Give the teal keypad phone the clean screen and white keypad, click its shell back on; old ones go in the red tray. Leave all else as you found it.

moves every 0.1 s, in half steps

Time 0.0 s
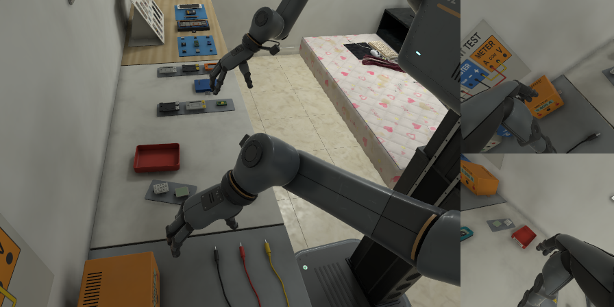C545 R504639469500600500403500475096t517487622i529606624m506607625r482607621e582528506 L489634334499600500597501525096t517513622i529394624m506393625r482393621e577564279

hold
Rm500498500
Rm500481499r501490501
Rm500456486r504458495
Ri500499500m500444464r505437468
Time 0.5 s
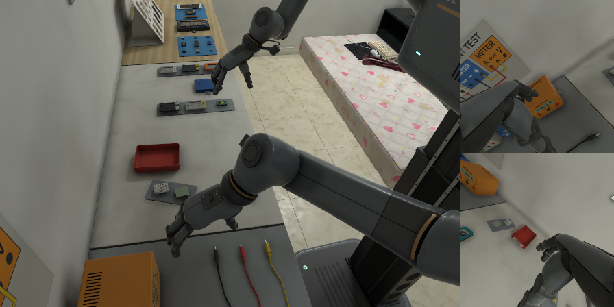C545 R504639469500600500403500475087t517487622i529606624m506575618r484579621e582528506 L489634334499600500597501525096t517513622i529394624m506393625r482393621e577564279

Rm500457457r504447448
Rm500480468r501475453
hold
Rm500498494
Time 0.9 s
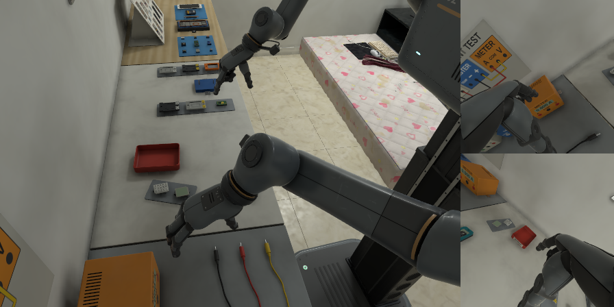C545 R504639469500600500403500475071t517487622i529605624m506544579r487540569e582528506 L489634334499600500597501525096t517513622i529394624m506393625r482393621e577564279

Rm500500495r500500497
hold
Lr501511502
Lr504542495
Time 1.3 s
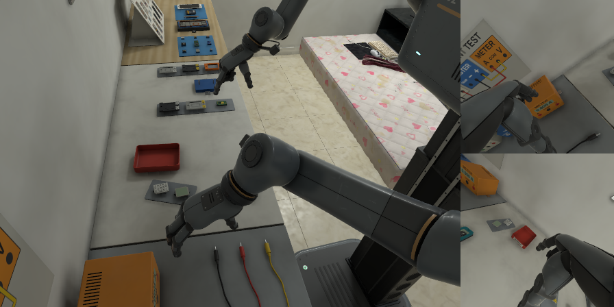C545 R504639469500600500403500475071t517487622i529605624m506544575r487540567e582528506 L489634334499600500597501525096t517513622i529394624m506393625r483399622e577564279

Lr505563468
Lr504553450
Lr501526456
hold
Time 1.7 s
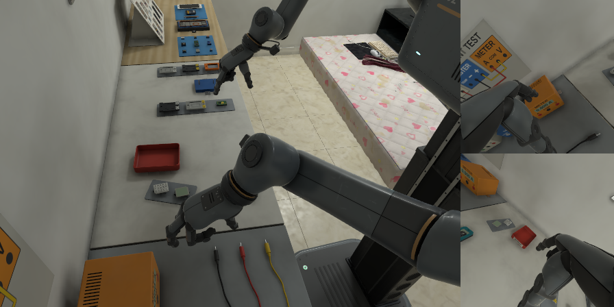C545 R504639469500600500403500475071t517487622i529605624m506544575r487540567e582528506 L489634334499600500597501525096t517513622i529394624m506393625r487461574e577564279

Lr500501492
Lr500500495
R500504500 L500504500r500499496
R500516500e500518500 L500516500e500518500
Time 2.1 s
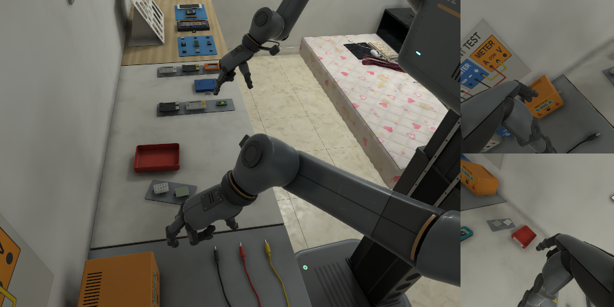C545 R504640469500600500403500475071t517487622i529605624m506544575r487540567e582529507 L489635334499600500597501525096t517513622i529394624m506393625r487460567e577564279

R500534500e498532499 L500534500e500534500
R500550500e501550503 L500548500e500546500
R496552498e505560504 L500552500e499548502
R500552500e503556504 L500552500e502548501
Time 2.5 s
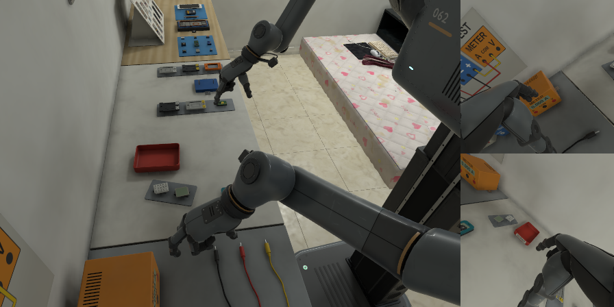C545 R504650469500600500403500475071t517487622i529605624m506544575r487540567e583539507 L489645334500600500597500525096t517513622i529394624m506393625r487460567e577572279

R500544500e500544500 L500542500e500544500
R501542498e500544500 L502542501e500544500
R501542498e500542500 L502542501e500544500
R500538500e499536497 L500538500e500540500
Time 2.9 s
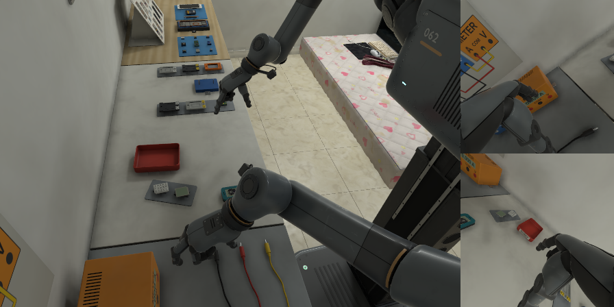C545 R504660469500600500403500475071t517487622i529605624m506544575r487540567e583549507 L489654334499600500597501525096t517513622i529394623m506393625r487460567e577582279

R499526502e494518493 L500524500e499530497
R500510500
hold
hold
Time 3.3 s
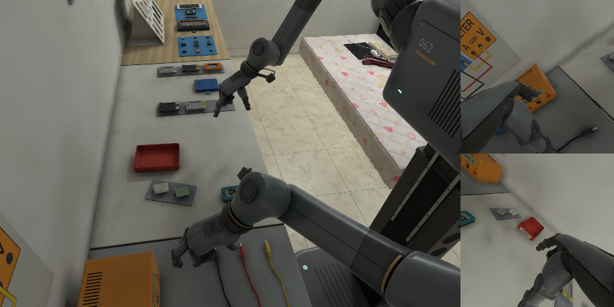C545 R504662469500600500403500475071t517487622i529605624m506544575r487540567e582551506 L489656334499600500597501525096t517513622i529394623m506393625r487460567e577586279

L500502500
hold
R503500499t500504501i499491501 L502502505500504500500t500496501i500503501m500504500
R512500488t500509502i499486502 L513502519500516500500t500491502i499509501m500509500
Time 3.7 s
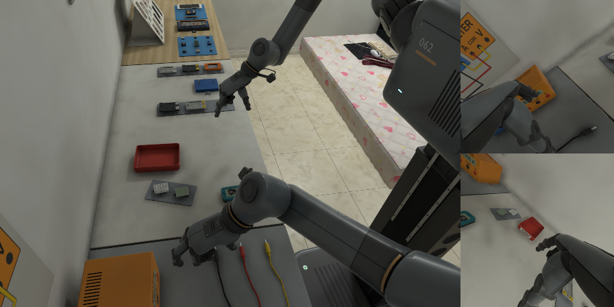C545 R504662469500600500403500475066t517489623i528600624m506544575r487540567e582551506 L489657335499600500597501523096t517511623i529396624m506395625r487460567e577586279

R527498480501502498500t500511502i499489501e472462476 L530504540500530500500t500489501i499511501m500512500
R542496471502502496500i500494500 L546508568502550501500i499505500m500510500
R551492466501504494500i500496499 L558510589502566501500t500495500i500504500m500505500
R563492454501504494500t500503499 L566512604502578501500t500497500i500502500e496490500
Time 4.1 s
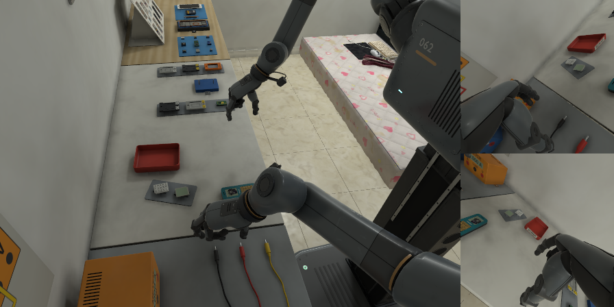C545 R514661462503600501403503477052t517499624i527590625m506544575r487540567e576541501 L499658351499600500599501483079t517501623i528405625m506406625r487460567e579586278

R569492451501504494500 L571510613502582501500t500488501i499508501m500505500r500499498e482484509
R572494450501504494500t500503500 L573510613502584501500t500499500i500502500m500501500r500500499e474482519
R572496450502504492500t500503500i500497500 L572512615502584501500e461476531
R570494449502504492500i500501500 L572510615502584501500r500500501
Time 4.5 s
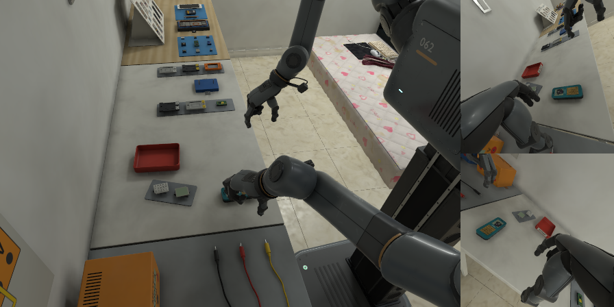C545 R529659451508600501402508480047t517502624i527588624m506544575r487540567e571533494 L515661375498600501570502429073t517498624i528408625m506408625r487460566e573582282

R567494452501504494500t500501499i500501500 L570512610503582499500
R556496460501502494500e482488478 L561510597501574498500
R545496470502502496500e477488474 L549508580500560500500
R530496479501502498500e465478453 L534504555500540500500
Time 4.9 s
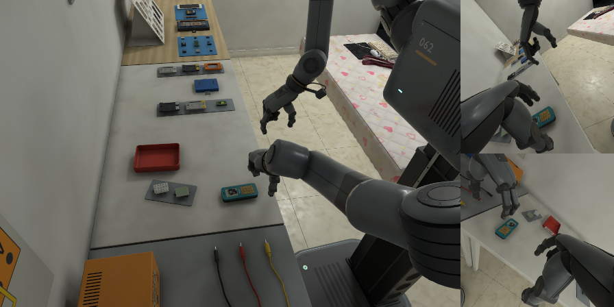C545 R541658444511599502402511483047t517503623i527589624m506544575r487540567e567530489 L527663394499600502528502404075t517499623i528408625m506407625r487460567e560571296

R518498484499500497500e457476440 L519502531500524500500
R510500489e472484460 L508500511
hold
hold
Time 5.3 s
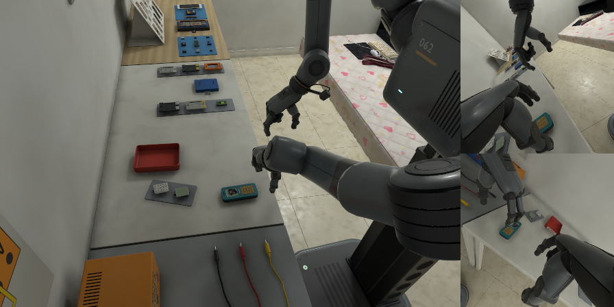C545 R542658442512599502402512483047t517503623i527589624m506544575r487540567e561526481 L528663397499600502521502402075t517499623i528408625m506407625r487460567e557567302

hold
L501500503
hold
L500502500
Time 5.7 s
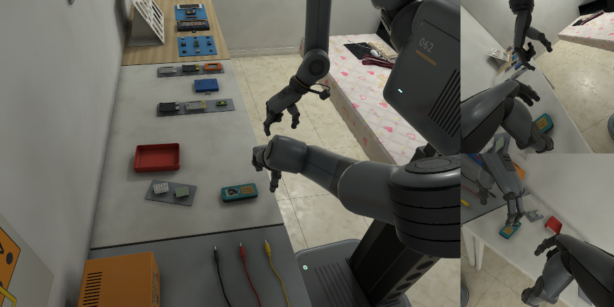C545 R542658442512599502402512483047t517503623i527589624m506544575r487540567e561526481 L528663397499600502521502402075t517499623i528408625m506407625r487460567e557567302

L502500501
R500500500
hold
hold
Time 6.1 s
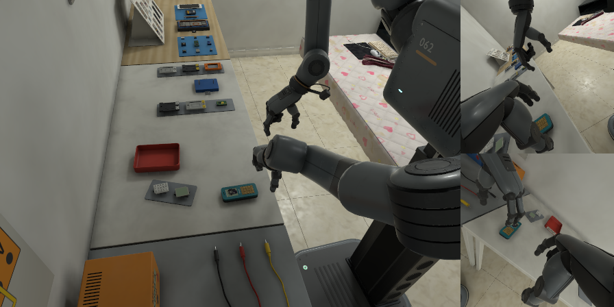C545 R542658442512599502402512483047t517503623i527589624m506544575r487540567e561526481 L529663397499600502521502402075t517499623i528408625m506407625r487460567e557567302

hold
B506500500
B520500500
L496502500 B536500500
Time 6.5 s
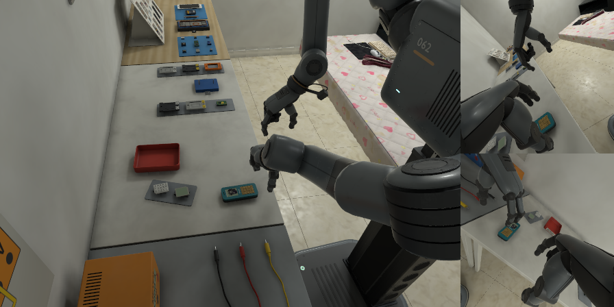C545 R539657441511599502402511483047t517503623i527589624m506544575r487540567e558526480 L525662396499600502521502402075t517499623i528408625m506407625r487460567e554567301

B545500500
B546500500
B539500500
B524500500
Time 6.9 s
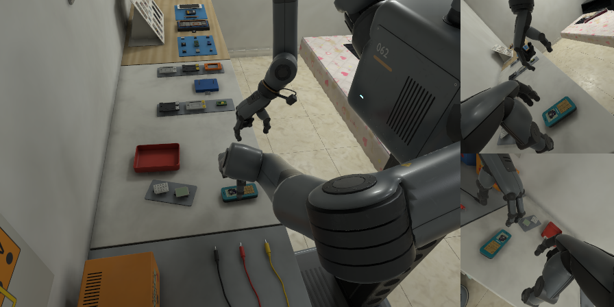C545 R518659436513599502402513483047t517503623i527589624m506544575r487540567e540526475 L504664391500600502521502402075t517499623i528408625m506407625r487460567e536567296

hold
hold
hold
hold
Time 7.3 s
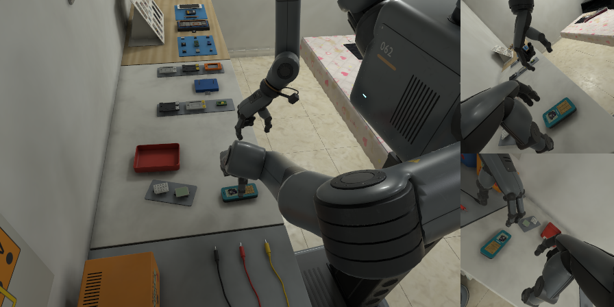C545 R521658436511599502402512483047t517503623i527589624m506544575r487540567e538526475 L507663392499600502521502402075t517499623i528408625m506407625r487460567e534567296

hold
L491504496501500498500
hold
hold
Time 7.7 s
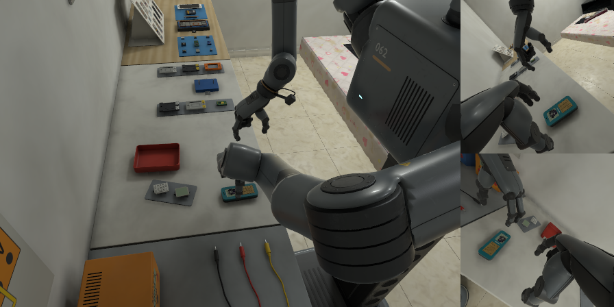C545 R518658436512599502402512483047t517503623i527589624m506544575r487540567e538526475 L505663391500600502521502402075t517499623i528408625m506407625r487460567e534567296

L505498503
hold
L496500498
R493500501
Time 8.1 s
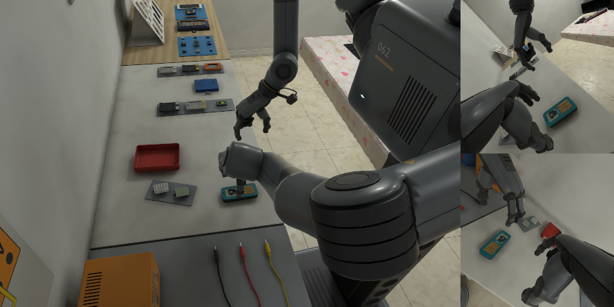C545 R519658436512599502402512483047t517503623i527589624m506544575r487540567e538526475 L505663391500600502521502402075t517499623i528408625m506407625r487460567e534567296

R493498506500502504500e510506516 L501500498
R491498509501504507500e520514533
R487498514500504509500e528522544
R483498517501506512500e534528549
